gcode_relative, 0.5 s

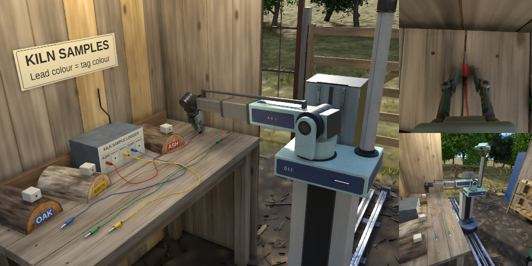R -239 -756 893, -49 -4 -87, -9 100 0, 34. Base. Camera 1427 409 1680, -76 -53 -37, -56 83 -4

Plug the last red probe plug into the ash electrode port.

G91 G1 X-4.9 Y-0.9 Z-8.5
